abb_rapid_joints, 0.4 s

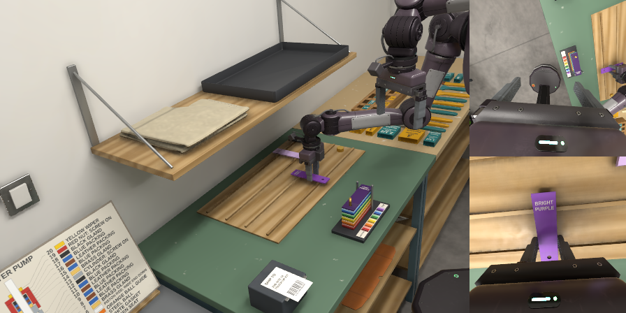R joints 12 7 34 77 -12 -91 43, 456 -467 35, 0 0 -100, -91 -42 0, 39. L joints 131 2 -116 75 -78 45 158, 512 -6 445, 0 0 -100, 0 -100 0, 110. Torso joints 865. Base. Camera 1275 714 909, -35 -81 -47, -88 45 -13
T_ROB_R: MoveAbsJ [11.7,7.5,33.9,77.4,-12.2,-90.8,43.0], vmax, fine, tool0;
T_ROB_R: g_MoveTo 38.8;
T_ROB_L: MoveAbsJ [130.8,1.8,-116.4,75.3,-78.3,45.3,158.4], vmax, fine, tool0;
T_ROB_L: g_MoveTo 110.0;
Set_torso [865.1];
Set_base [0.0,0.0,0.0];

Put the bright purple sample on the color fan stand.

T_ROB_R: MoveAbsJ [9.9,4.7,28.3,89.6,-5.1,-100.0,53.6], vmax, fine, tool0;
T_ROB_R: g_MoveTo 29.3;
T_ROB_L: MoveAbsJ [130.8,1.8,-116.4,75.4,-78.3,45.3,158.4], vmax, fine, tool0;
Set_base [-0.1,0.0,0.0];
